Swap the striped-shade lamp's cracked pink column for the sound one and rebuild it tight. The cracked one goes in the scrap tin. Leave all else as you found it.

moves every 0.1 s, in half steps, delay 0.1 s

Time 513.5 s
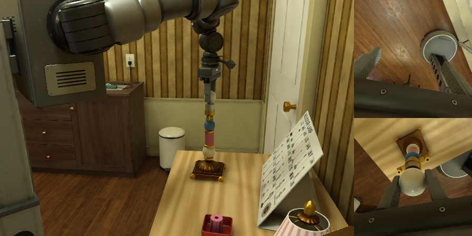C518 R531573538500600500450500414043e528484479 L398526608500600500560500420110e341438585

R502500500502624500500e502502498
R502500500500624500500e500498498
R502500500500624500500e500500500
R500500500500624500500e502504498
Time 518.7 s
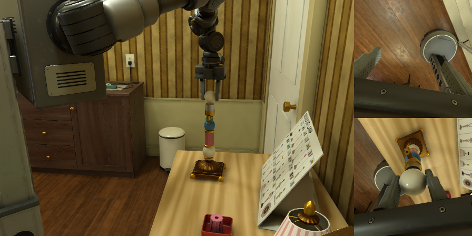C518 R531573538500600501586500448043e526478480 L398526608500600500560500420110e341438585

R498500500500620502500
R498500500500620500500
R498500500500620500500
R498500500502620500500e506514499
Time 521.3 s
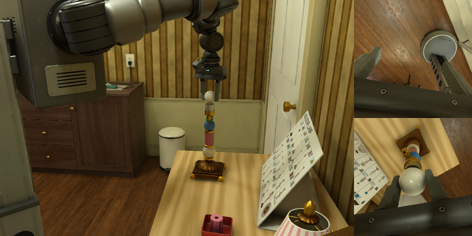C518 R531573538500600500412500548043e529485479 L398526608500600500560500420110e341438585

hold
R498500500500530500500
R498500500500554500500
R498500500500548500500
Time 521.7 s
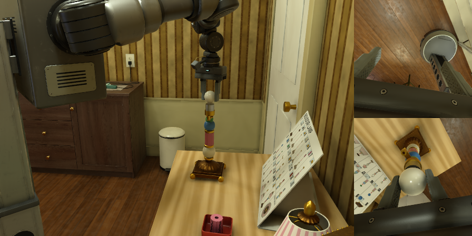C518 R531573538500600500421500561044e529486479 L398526608500600500560500420110e341438585

R498500500500526500500
hold
hold
R498500500500532500500
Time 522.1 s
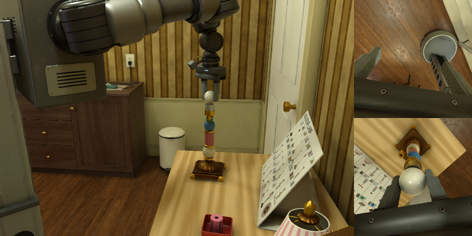C518 R531573538500600500427500569043e529487479 L398526608500600500560500420110e341438585

R498500500500556500500e502500496
R498500500500550502500
hold
R500500500500508500500
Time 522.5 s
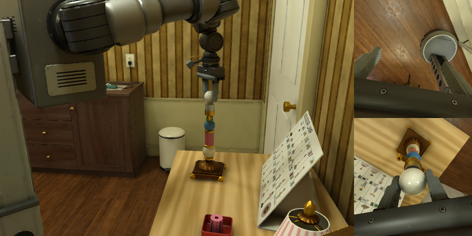C518 R531573538500600500447500585043e529487479 L398526608500600500560500420110e341438585

hold
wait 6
R500502500500502500518
hold
hold
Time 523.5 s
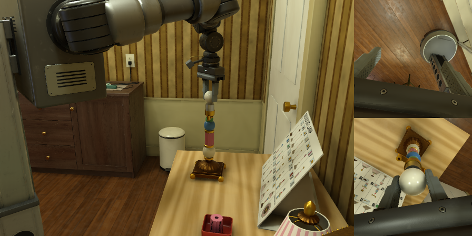C518 R531573538500600500447500585043e529487479 L398526608500600500560500420110e341438585

hold
hold
R500498500
R500492500
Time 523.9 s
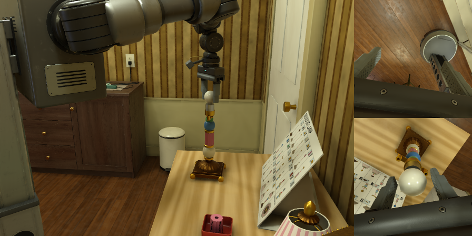C518 R531573538500600500448500586061e529487479 L398526608500600500560500420110e341438585

R500478500
R500456500e495460493
R500430500e487434492
R501418496500498500486e487430488
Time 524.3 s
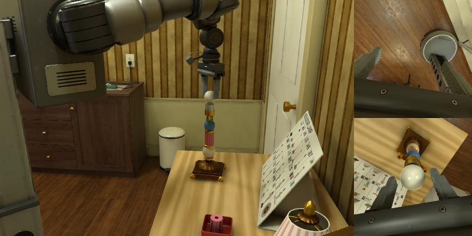C518 R531566538500600500448500586061e528481478 L398526608500600500560500420110e341438585

R501422490500496500500e490438485
R512440471500494500500e502444468
R523460446500490500500e519452446
R536480420500488502500e538468422
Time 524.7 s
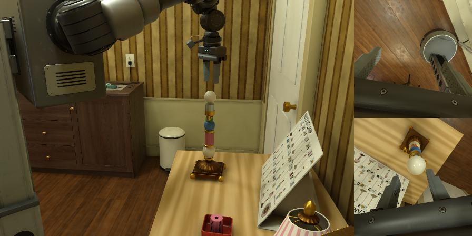C518 R533553533500600501445500583047e528469472 L397526608500600500560500420110e341438585

R545500399500484502500e550484406
R549512387500484500500
R547522383500482500500
R547528385500484500500
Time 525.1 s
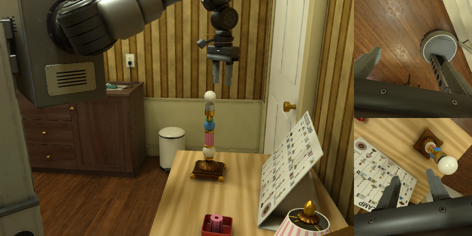C518 R541555512500600501436499577047e538468453 L398526608500600500560500420110e341438585

R546532389498482500500
R546536391498482500500e528514405
R546538391498482500500
R546538391500484500500
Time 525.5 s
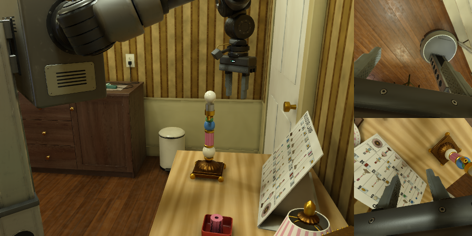C518 R550562491500600500427500569047e544471433 L398526608500600500560500420110e341438585

R546538391500484500500
R546542391500484500500
R546542393500484500500
R544544393498482500500
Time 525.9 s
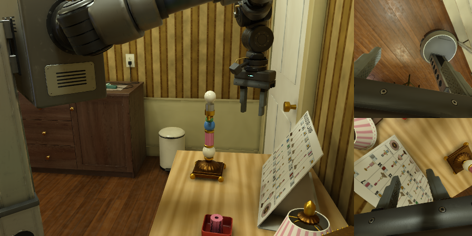C518 R559570470500600501420499560047e547477414 L398526608500600500560500420110e341438585

R544544393498482500500
R544546393498484500500
R544546393500484500500
R546548395500484500500e488548420
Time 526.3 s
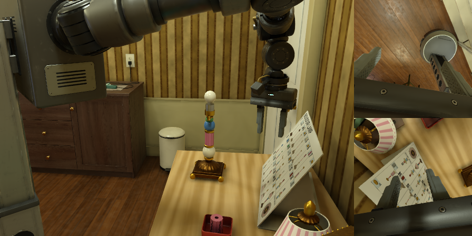C518 R566577451500600500414500552047e546482401 L398526608500600500560500420110e341438585

R544550395500482500500
R543554397500482500500e484550433
R543558399500482498500e483548441
R538562408498484498500e487546458
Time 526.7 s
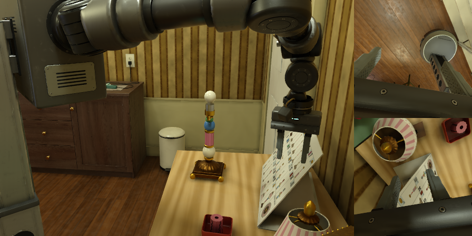C518 R576589428499600501408499540047e542494385 L398526608500600500560500420110e341438585

R534564420498486498500e490548468
R526560441500488500500e496538481
R515550464500490500500
R508530487
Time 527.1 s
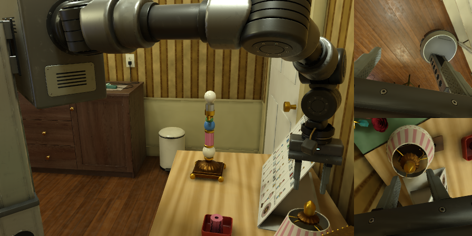C518 R581600416499600500406499533047e541500381 L398525608500600500560500420110e341438585

hold
hold
hold
hold
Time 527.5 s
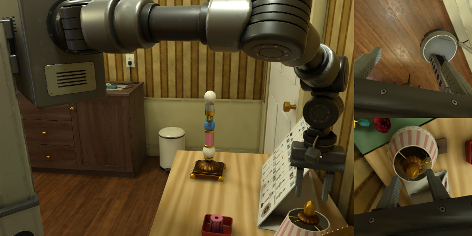C518 R581602416500600500405500531047e541502381 L398526608500600500560500420110e341438585

hold
R502512502
R503528504
R501548504
R501558504
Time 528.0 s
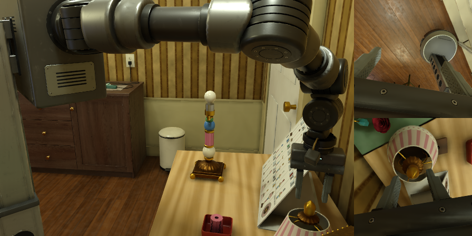C518 R582606416500600500405500531047e542504383 L398526608500600500560500420110e341438585

R500550502
R500532500
R500512498
R500504500
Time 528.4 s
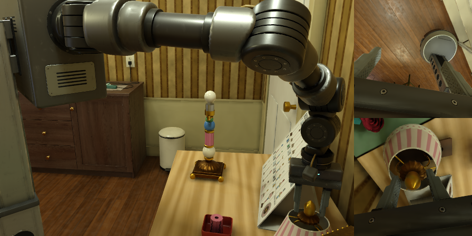C518 R582614416500600500405500531047e543508385 L398526608500600500560500420110e341438585

hold
R500500502500498500460
R500500500500498500460
R500500500500500500460
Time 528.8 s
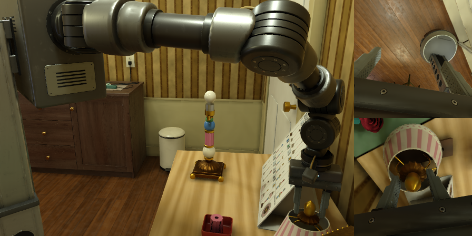C518 R582614416500600500405500531047e543508386 L398526608500600500560500420110e341438585

hold
hold
R498498500500500500460
R500498500500500500468
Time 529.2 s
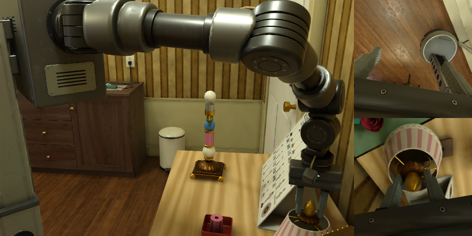C518 R582614416500600500405500531026e543508385 L398526608500600500560500420110e341438585

hold
hold
hold
hold
hold
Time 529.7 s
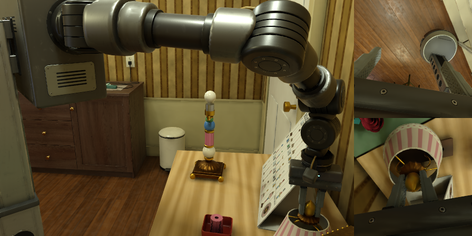C518 R582614416500600500405500531024e543508385 L398526608500600500560500420110e341438585

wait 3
R498490500
R498482500
R500470500
R500462500
R500464500
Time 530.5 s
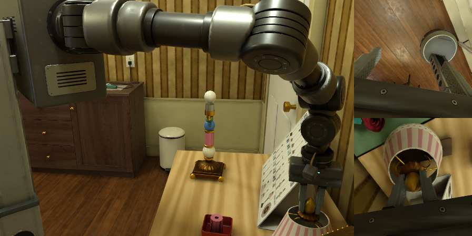C518 R582611416500600500405500531024e542506384 L398526608500600500560500420110e341438585

R498474500
R500486500
hold
hold
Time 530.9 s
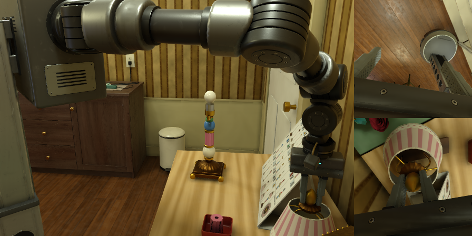C518 R582606416500600500405500531024e542504383 L398526608500600500560500420110e341438585

hold
hold
R488496500500496500500
R476490501500492500500
R455480502500486500500
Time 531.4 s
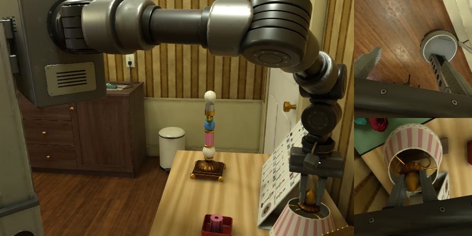C518 R580606416500600500404500529024e541504381 L398526608500600500560500420110e341438585

R437466504500482500500e479478459
R420446512500476500500e476472455
R413428521500470500500e475472457
R417416532500468502500e483470474
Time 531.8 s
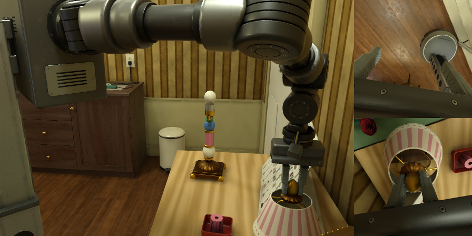C518 R568598418501600500401501517024e538501375 L398526608500600500560500420110e341438585

R426410543500466502500
R437406554500466502500
R446406564500466502500
R453406571500466502500e516438546
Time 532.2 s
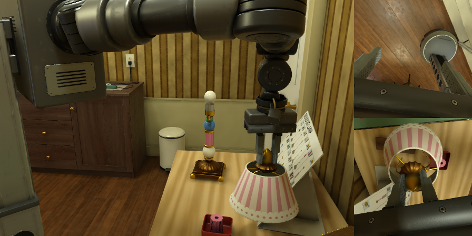C518 R553579428500600500400500491024e537493373 L398526608500600500560500420110e341438585

R456408577500466502500e517418559
R461408582500466500500e514410568
R463408586500466502500e510408580
R469412589500466502500e504406583
